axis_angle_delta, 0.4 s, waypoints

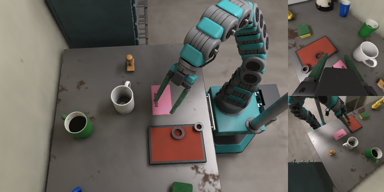R 468 210 1004, 45 49 -75, 75 -67 2, 56. Camera 525 500 1727, 1 -41 -91, -100 4 -3

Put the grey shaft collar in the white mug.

position: -12.7 4.7 -5.5; rotation: -0.14 0.14 0.98 21.2
